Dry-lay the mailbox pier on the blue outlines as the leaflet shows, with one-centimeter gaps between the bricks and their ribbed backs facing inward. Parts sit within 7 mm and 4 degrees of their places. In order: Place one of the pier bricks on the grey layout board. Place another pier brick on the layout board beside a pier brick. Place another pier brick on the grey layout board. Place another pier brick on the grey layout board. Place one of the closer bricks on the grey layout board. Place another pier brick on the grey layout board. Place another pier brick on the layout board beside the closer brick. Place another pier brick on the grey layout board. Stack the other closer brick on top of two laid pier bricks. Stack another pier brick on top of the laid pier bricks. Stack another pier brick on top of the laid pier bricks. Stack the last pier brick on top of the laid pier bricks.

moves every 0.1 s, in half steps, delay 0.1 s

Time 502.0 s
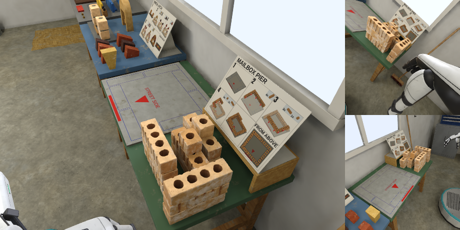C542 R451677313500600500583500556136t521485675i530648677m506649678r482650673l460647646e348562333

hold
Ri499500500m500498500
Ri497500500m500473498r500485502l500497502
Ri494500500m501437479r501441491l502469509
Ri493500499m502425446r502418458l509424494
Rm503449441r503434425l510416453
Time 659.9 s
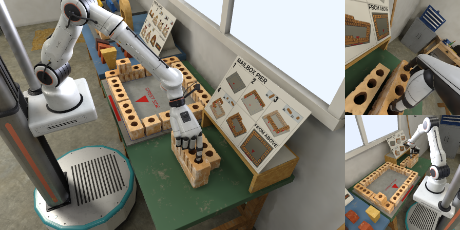C542 R518706429501600500541499409081t521498677i521637678m509563595r486559584l469558576e420579478

Rt500514502i501483502
Rt500516502i501482502
Rt500517502r500501499l501500499
Rt500518501i500480502
hold
Rt500520501i501478502m500500499r499501499l500500499
hold
Rt500522502i501476502m500500498r500501498
Rt500523502i501475502m500500498l500501499
Rt500524502i501474502m500500498r500500498
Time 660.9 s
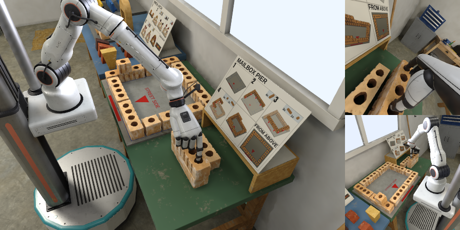C542 R518706429501600500541499409080t521498677i521636678m509563592r486560582l469558575e420579478

Rt500525501i501473502l501501499
Rt501527501i502472502m500501499r500501498l501500499
hold
Ri501471502m500500498l500500499
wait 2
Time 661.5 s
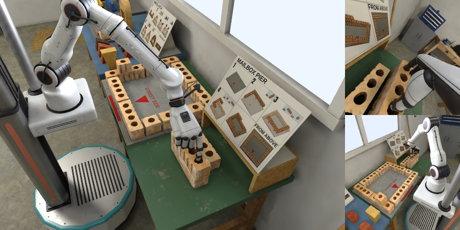C542 R518706429501600500541499409080t521498677i521636678m509564589r486561580l469559572e420579478

R499498502
R499492502
R499486502
R499478502
R499464502500500500500
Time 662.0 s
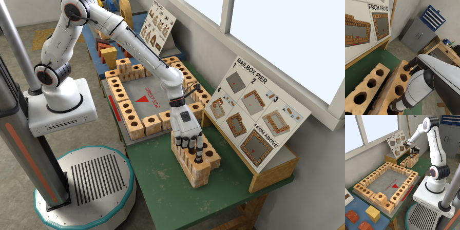C542 R517706429500600500541500409080t521498677i521636678m509563589r486561580l469559572e420578478

R499450504
R495442516500496500500
R489438532500492500500
R484444548500488500500
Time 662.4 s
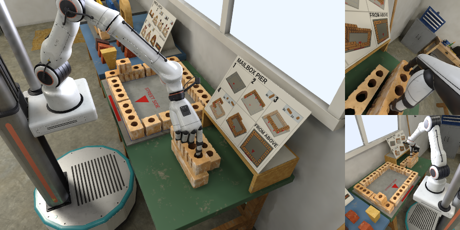C542 R517697433500600500543500410080t522498677i522636678m509563589r486561580l469559572e414574480

R481454560500486500500
R478468573500484500500
R477470582500482500500
R472472591502478501500
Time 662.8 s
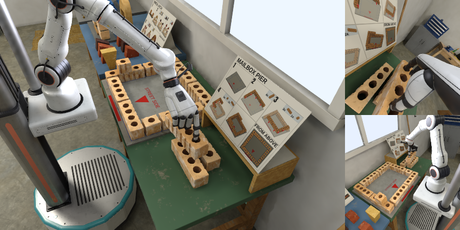C542 R512691448501600499554498416080t522498677i522636678m509563589r486561580l469559572e405569486

R469476596502476501500
R467480602502476501500
R467480605502476501500
R469482603503476502500
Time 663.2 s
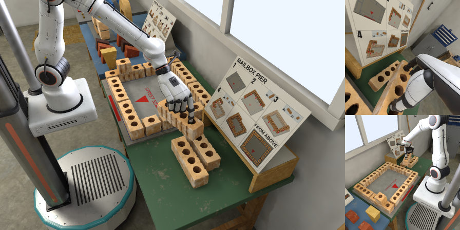C542 R506688470501600498568498427080t522498677i522636678m509563589r486561580l469559572e395565491

R469484603503476502500
R467484605502474501500
R469482603502474501500
R470482602503476502500
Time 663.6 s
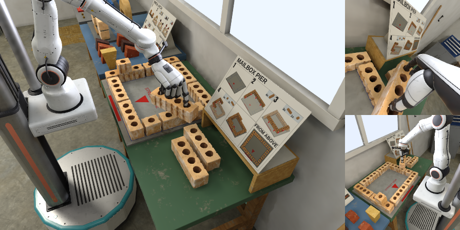C542 R499687493501600498581498441080t522498677i522636678m509563589r486561580l469559572e386563495

R470484605503476502500
R470484602503476502500
R469484603503476502500
R469482603504474501500
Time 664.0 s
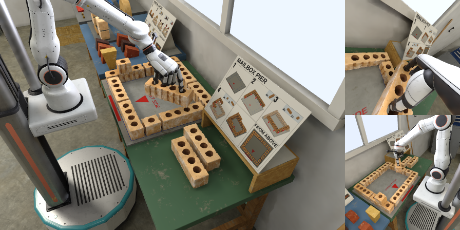C542 R493686516501600498590499456080t522498677i522636678m509563589r486561580l469559572e382562496

R469484603503474502500
R470484602503476502500
R470482605502476501500
R470482605502474501500
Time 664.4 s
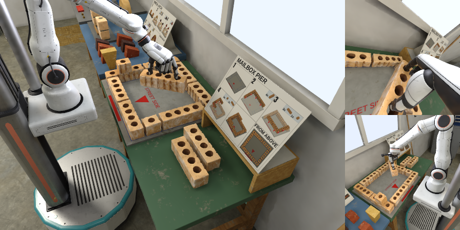C542 R486684539501600498597499474080t522498677i522636678m509563589r486561580l469559572e380562498

R470484602503474502500
R470484602504476501500
R470482605504476501500
R470482605503474502500
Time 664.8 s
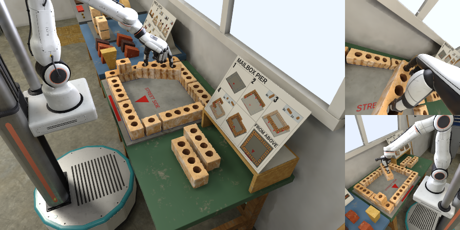C542 R480683562501600499600499492080t522498677i522636678m509563589r486561580l469559572e381563502

R470482605502474501500
R470482605502476501500
R471480603503476500500
R472482599504476501500
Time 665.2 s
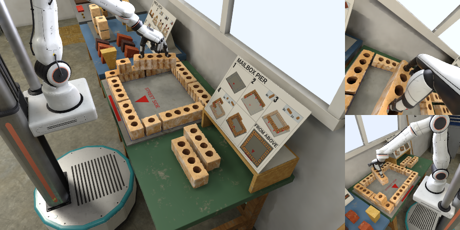C542 R473682585501600498599499511080t522498677i522636678m509563589r486561580l469559572e384564509

R473484594503476502500
R475484588502478501500
R477484578503482500500
R481486570504484501500
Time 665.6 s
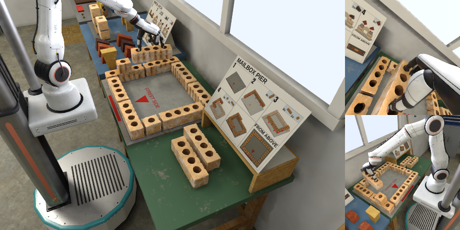C542 R468681605501600498596500527080t522498677i522636678m509563589r486561580l469559572e386567517

R482488561504484501500
R486488552503486500500
R488490543503490500500
R492492531503492500500
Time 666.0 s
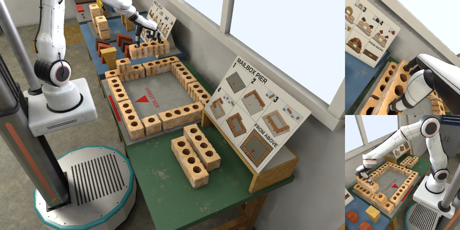C542 R464681617501600499593500536080t522498677i522636678m509563589r486561580l469559572e387569522

R494494518
R497492508503498500500
R499490502
hold
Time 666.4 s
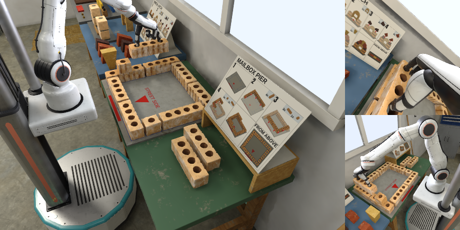C542 R463682620501600499592500538080t522498677i522636678m509563589r486561580l469559572e388570524

hold
R498488499
hold
hold
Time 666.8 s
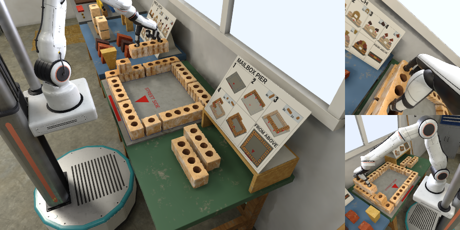C542 R463683621501600500592500538080t522498677i522636678m509563589r486561580l469559572e388570524

R500486497
R500488497500498500500
R498498496
R495514494502498501500
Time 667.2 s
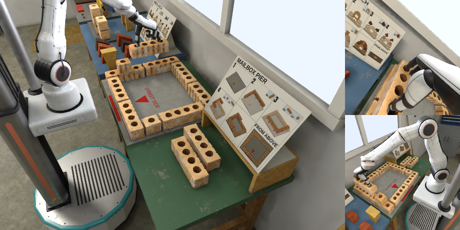C542 R464683620501600500592500539080t522498677i522636678m509563589r486561580l469559572e388570524

R495530494
R498538496
R500542497
R500542497
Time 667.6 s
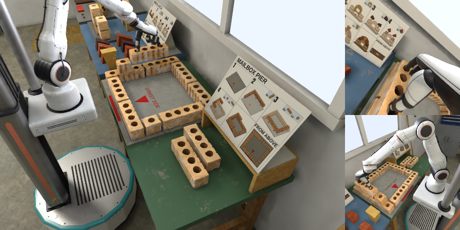C542 R463694620500600500592500540080t522498677i522636678m509563589r486561580l469559572e391572528

R500534497
R498528496
R498518496
R497508498
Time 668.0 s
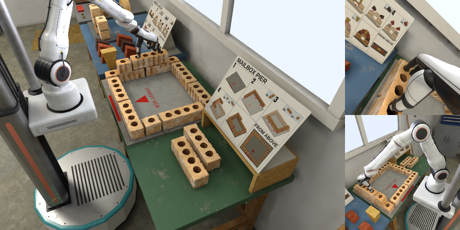C542 R463703620500600500592500540081t522498677i522636678m509563589r486561580l469559572e393575532

R498498496
R498498496
hold
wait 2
R498506496t500514502i500486502
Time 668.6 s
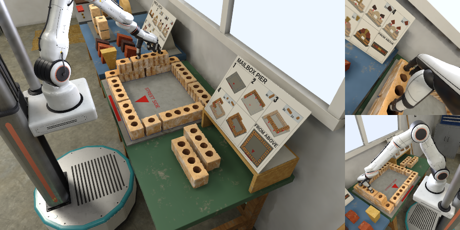C542 R463703620501600501592499540080t522498677i521636678m509563589r486561580l469559572e393575532

R498504496t500499500i500499500
Ri500501500
Rt500499500i500501500
Rt500499500i500501500
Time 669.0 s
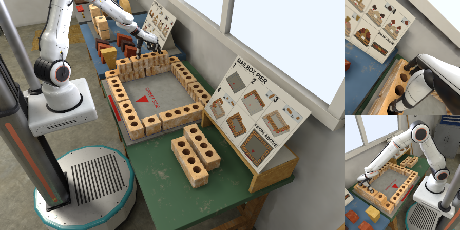C542 R463704620500600500592500540084t521495677i521639678m509563589r486561580l469559572e393575532

Rt500498500i500501500
Ri500501501
hold
R501496496
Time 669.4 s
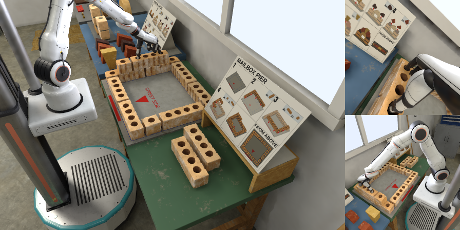C542 R463704620500600500592500540088t521493677i521642678m509563589r486561580l469559572e393575532

R499496494
Ri500497500
hold
hold
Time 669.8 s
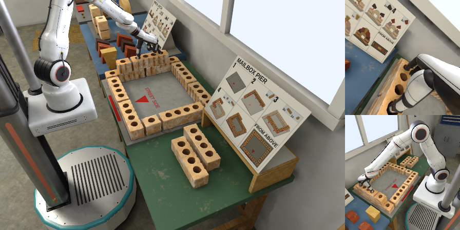C542 R463704620500600500592500540087t521493677i521640678m509563589r486561580l469559572e393575532

Ri500498500
R500486497
R500468497
R504448488500502500500
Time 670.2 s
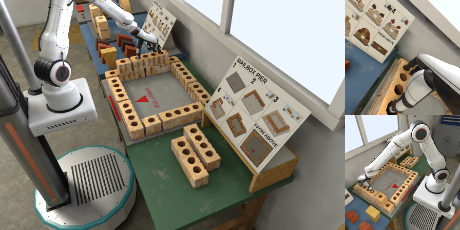C542 R463701620500600500592500540087t521493677i521639678m509563589r486561580l469559572e393574531

R511436468500508500500
R521446441500516500500i500501500m500499506r500497504l501498504
R534468416500522500500t500499500i500502500m500498510r500496505
R541490401500526500500m500498510r500496506l501497505
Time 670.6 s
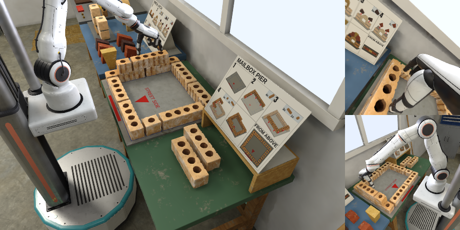C542 R468690608500600501596499529087t521493677i521640678m509562595r486558584l469557576e389569521

R541500396500528500500m500500508r500499508l501499507
R543506395497528500500m500501506
R543508395497528500500r500501505l500501504
R543512395498530499500m500500502l500500502
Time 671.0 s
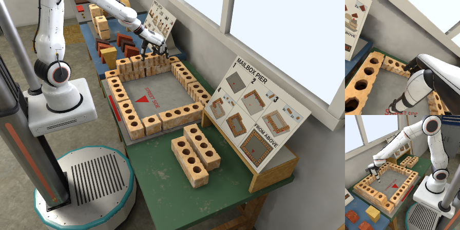C542 R477692585500600501600500509088t521492677i521641678m509562604r486557592l470556583e389567514

R541512396498530499500r500500502l500499502
R541514396498528499500
R543514395497528498500
R541514394496530499500
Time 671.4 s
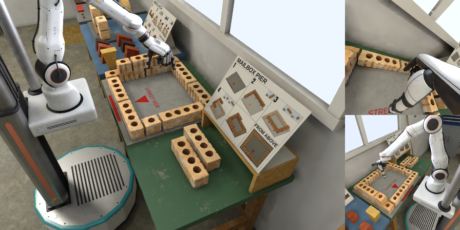C542 R486695563500600501599500487088t521492677i521640678m509562605r486557594l469555585e391566510

R541512396498528499500
R540514398498528499500
R541514396498528499500
R543514398497528498500
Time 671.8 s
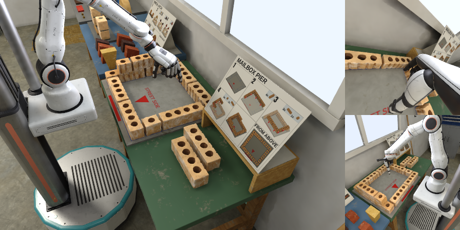C542 R496698540500600502594501467088t521492677i521640678m509562605r486557594l469555585e395566506

R541514396497528498500
R541514396498530499500
R543512395498530499500
R541514396497528498500
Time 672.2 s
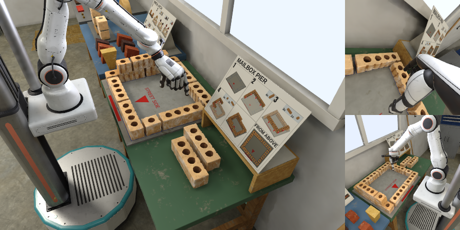C542 R505701518500600502585501447088t521492677i521640678m509562605r486557594l469555585e401568503

R541514396497528498500
R543514398497530498500
R543514395497530498500
R540514398498528499500
